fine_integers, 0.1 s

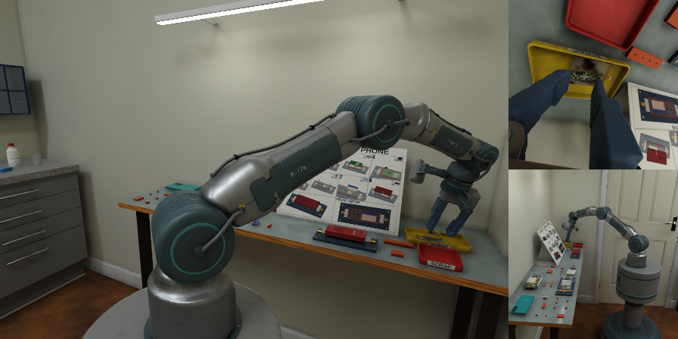R 636 -432 54, 22 23 -95, -8 97 21, 37. Base. Camera -326 -291 405, 88 42 -22, 43 -90 1
63571,-43164,5396,-814,28933,3270,3660,0,0,0

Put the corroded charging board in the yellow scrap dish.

64043,-43239,3608,-815,28915,3202,3313,-2,-14,-1
